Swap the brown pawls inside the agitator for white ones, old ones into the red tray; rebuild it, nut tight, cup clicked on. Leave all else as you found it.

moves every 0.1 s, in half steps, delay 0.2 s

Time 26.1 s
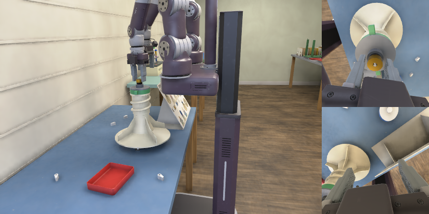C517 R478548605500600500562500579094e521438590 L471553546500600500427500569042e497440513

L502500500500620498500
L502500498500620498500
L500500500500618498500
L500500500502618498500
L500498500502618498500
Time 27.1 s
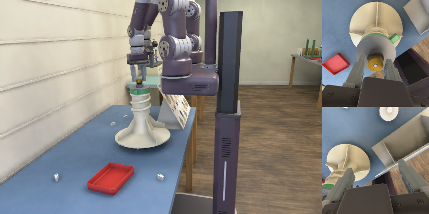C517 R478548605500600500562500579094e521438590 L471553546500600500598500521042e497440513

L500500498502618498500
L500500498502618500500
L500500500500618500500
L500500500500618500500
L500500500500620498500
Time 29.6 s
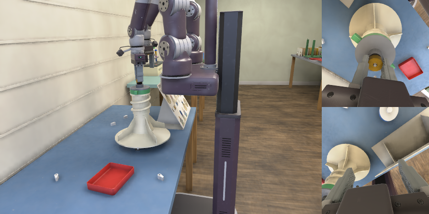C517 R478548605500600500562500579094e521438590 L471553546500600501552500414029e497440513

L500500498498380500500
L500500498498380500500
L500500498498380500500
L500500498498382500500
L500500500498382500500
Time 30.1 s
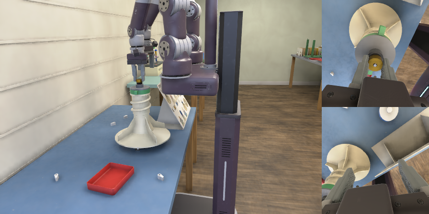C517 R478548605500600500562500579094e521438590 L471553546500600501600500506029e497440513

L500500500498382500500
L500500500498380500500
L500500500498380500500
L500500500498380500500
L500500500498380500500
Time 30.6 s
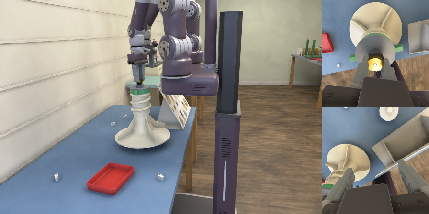C517 R478548605500600500562500579094e521438590 L471553546500600501531499595029e497440513

L500500500498382500500
L500500500498382500500
L500500500498380500500
L500500500498380500500
L500500500498380500500
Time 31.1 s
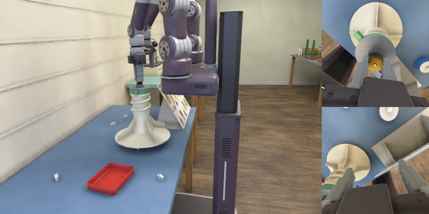C517 R478548605500600500562500579094e521438590 L471553546500600501439499579029e497440513

L500500500498382500500
L500500500498380500500
L500500500498392500500
L500500500498434500500
L500500500498476500500
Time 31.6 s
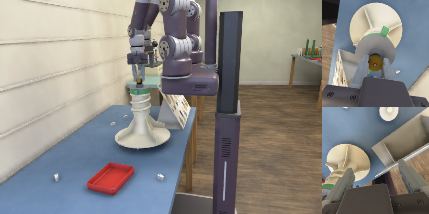C517 R478548605500600500562500579094e521438590 L471553546500600501401500483029e497440513

hold
hold
L500500500500500500515
L500500500500500500513
hold
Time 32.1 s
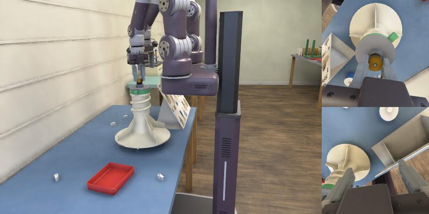C517 R478548605500600500562500579094e521438590 L471553546500600500407500464034e497440513

hold
L500500498500512500500
L500500500500554500500
L500500500500596498500
L502500500500616498500
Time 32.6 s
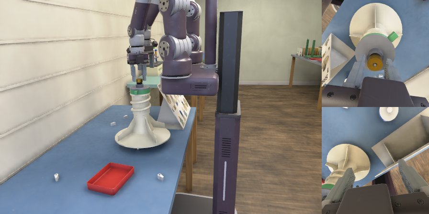C517 R478548605500600500562500579094e521438590 L471553546500600500404500471042e497440513

L500500500500618500500
L500500500502618500500
L500498498502620498500
L502498498500620498500
L500500500500618500500
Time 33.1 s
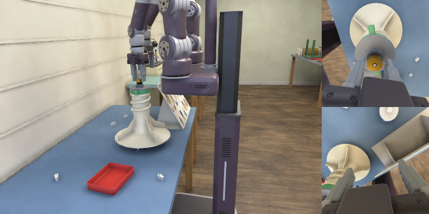C517 R478548605500600500562500579094e521438590 L471553546500600500427500568042e497441513

L500500500500618500500
L500500500500620498500
L502500500500620498500
L500500500502620498500
L500500500502618498500
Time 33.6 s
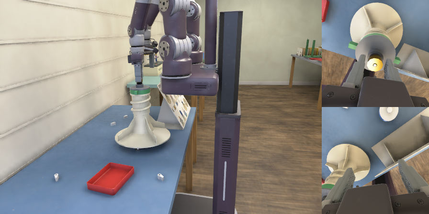C517 R478548605500600500562500579094e521438590 L471553546500600500527500596042e497441513

L500500498500618500500
L502500498500618500500
L502500500500618500500
L500500500502620498500
L500500500502620498500
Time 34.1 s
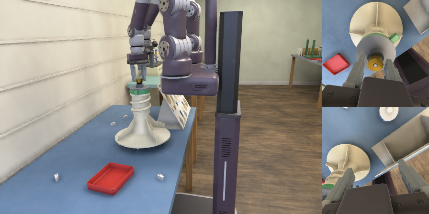C517 R478548605500600500562500579094e521438590 L471553546500600500598500521042e497441513

L500500500500618500500
L500498500500618500500
L500498498500618500500
L500500498502620500500
L502500500502620500500
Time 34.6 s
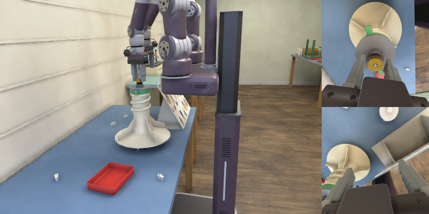C517 R478548605500600500562500579094e521438590 L471553546500600500564500423042e497441513

L502500500500618498500
L500500500500618498500
L500500500502608500500
L500500500502566500500
L502500498500524500500
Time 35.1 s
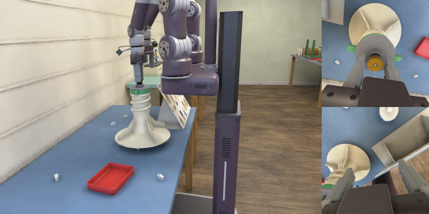C517 R478548605500600500562500579094e521438590 L471553546500600500463500407042e497441513

hold
hold
L500498500500500500460
L500498500500500500460
L500500500500500500467
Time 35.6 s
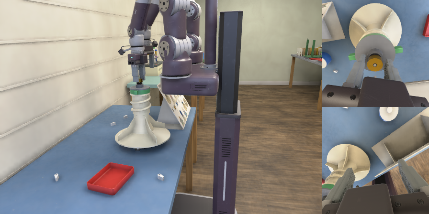C517 R478548605500600500562500579094e521438590 L471553546500600500445500416042e497441513

hold
L500500500500488500500
L500500500500446500500
L500500500500404502500
L500500500498386502500
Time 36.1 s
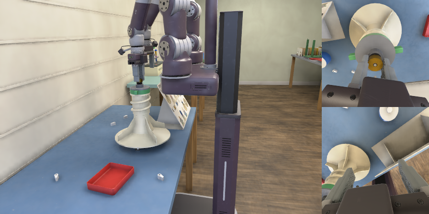C517 R478548605500600500562500579094e521438590 L471553546500600500452500412030e497441513

L500500500500382502500
L500500500500380502500
L500500500498380500500
L500500500498380500500
L500500500498380500500
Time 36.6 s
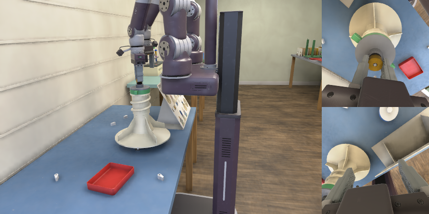C517 R478548605500600500562500579094e521438590 L471553546500600500551500414029e497441513

L500500500498382500500
L500500500498382500500
L500500500498380500500
L500500500498380500500
L500500500498380500500
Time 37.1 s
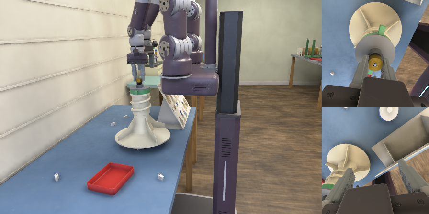C517 R478548605500600500562500579094e521438590 L471553546500600501600500506029e497441512

L500500500498382500500
L500500500498382502500
L500500500498382502500
L500500500498380500500
L500500500498380500500
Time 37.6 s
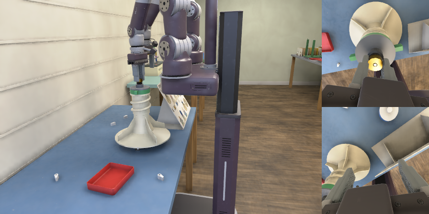C517 R478548605500600500562500579094e521438590 L471553546500600501541499591029e497441512

L500500500498380500500e497498507
L500500500498380500500
L500500500496382501500
L500500498496382501500
L500500498498382500500
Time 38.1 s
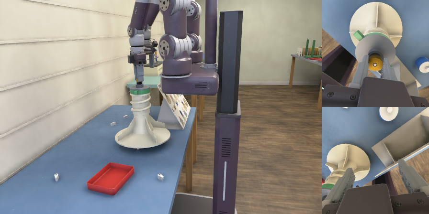C517 R478548605500600500562500579094e520437590 L471553546500600501438499579029e497440513

L500500498498380500500
L500500498498380500500
L500500498498392500500
L500500498498434500500
hold
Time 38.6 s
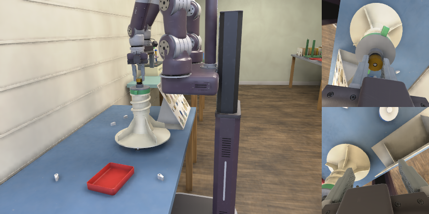C517 R478548605500600500562500579094e520437590 L471552546500600500401500483029e497440513

hold
L500500498498500500515
L500500498498500500513
hold
L500500500500530500500
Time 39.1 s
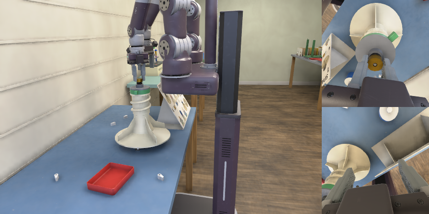C517 R478548605500600500562500579094e520437590 L471553546500600500407500464044e497440513

L500500500500578500500
L502500500502610500500
L502498500502620498500
L500498500500622498500
L500500500500622500500
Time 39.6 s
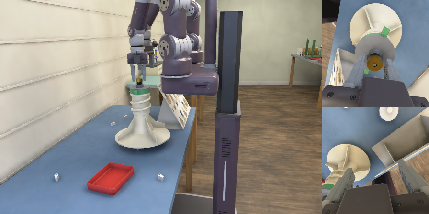C517 R478548605500600500562500579094e520437590 L471553546500600500402500521042e497440513

L500500500502622500500
L500500498502622498500
L500500498500622498500
L500500500500622500500
L502500500500622500500
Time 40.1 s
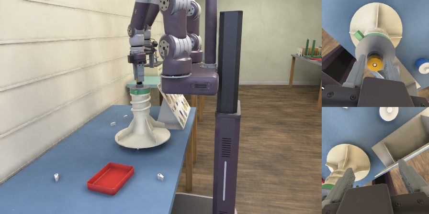C517 R478548605500600500562500579094e520437590 L471552546500600500476500597042e497440513

L502500500500622498500
L500500500500622498500
L500500500500620500500
L500500498502620500500
L502498498500620498500
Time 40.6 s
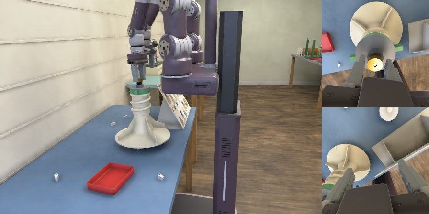C517 R478548605500600500562500579094e520437590 L471553546500600500577500564042e497440513

L500498500500620498500
L500500500500622500500
L500500500502590500500
L502500500500542500500
L500500500500510500500
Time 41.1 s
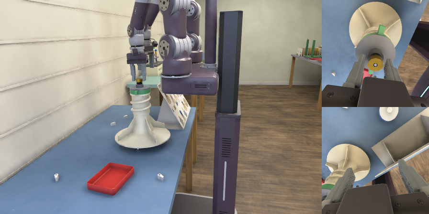C517 R478548605500600500562500579094e520437590 L471553546500600500593500462042e497440513

hold
hold
L502500498500500500460
L502500498500500500460
L500500500500500500460
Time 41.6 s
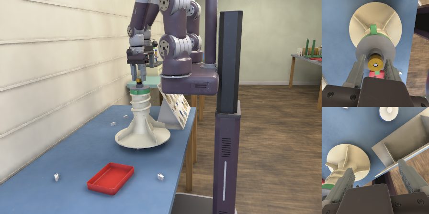C517 R478548605500600500562500579094e520437590 L471553546500600500588500453042e497440513

L500500500500500500490
L500500500500500500490
L500498500500468500490
L500498500500420502500
L500496500500390502500
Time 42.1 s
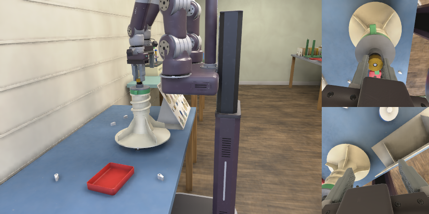C517 R478548605500600500562500579094e520437590 L471553546500600500592500460029e497440513

L500496500498380502500
L500494500498378502500
L500494500498378502500
L500494500500380502500
L500494500498380502500
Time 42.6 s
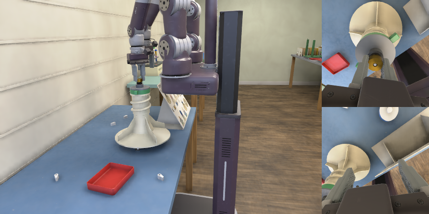C517 R478548605500600500562500579094e520437590 L471552546500600500579500561029e497440513

L500496500498378502500
L498496500498378502500
L498496500498378502500
L498496500498380502500
L500496500498378502500
